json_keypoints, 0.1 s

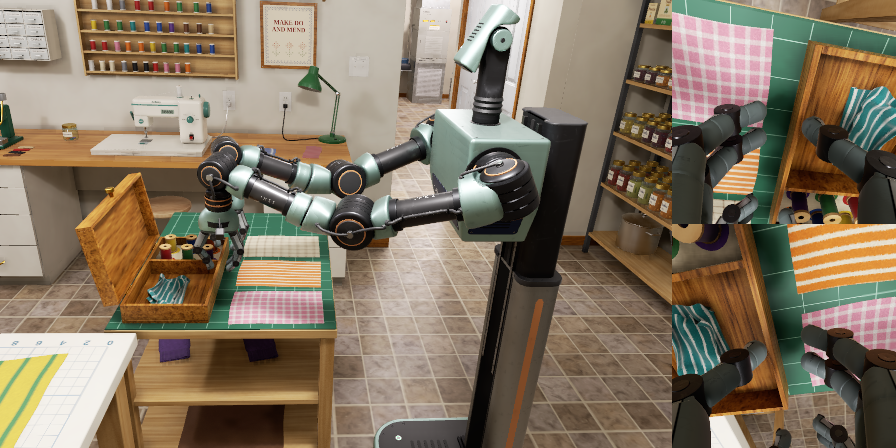R 667 -55 994, 4 7 -100, -99 13 -3, 26, tips 0 -22 146, 12 21 147, -12 21 147. L 667 58 993, 4 -7 -100, 99 11 3, 27, tips 0 23 146, 12 -21 147, -12 -21 147. Base. Camera 482 1184 1582, -7 -92 -40, -100 6 3
{"right": {"points": [662.2, -63.6, 1113.7, 689.3, -58.2, 994.7, 644.1, -52.1, 993.4], "thumb": [0.0, -22.0, 145.7], "index": [11.5, 20.9, 146.9], "middle": [-11.5, 20.5, 146.6]}, "left": {"points": [662.2, 65.9, 1112.4, 689.6, 60.3, 993.4, 643.4, 55.0, 992.1], "thumb": [0.0, 22.5, 145.6], "index": [11.5, -21.1, 146.6], "middle": [-11.5, -21.1, 147.0]}, "base": [0.0, 0.0, 0.000]}

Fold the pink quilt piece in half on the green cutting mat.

{"right": {"points": [663.2, -63.9, 1112.4, 690.4, -58.6, 993.4, 644.8, -52.4, 992.1], "thumb": [0.0, -21.8, 146.0], "index": [11.5, 21.2, 147.1], "middle": [-11.5, 20.9, 146.7]}, "left": {"points": [663.1, 66.0, 1111.2, 690.7, 60.4, 992.2, 644.1, 55.1, 990.9], "thumb": [0.0, 22.7, 145.7], "index": [11.5, -21.4, 146.7], "middle": [-11.5, -22.1, 146.7]}, "base": [-52.7, 14.1, 0.003]}
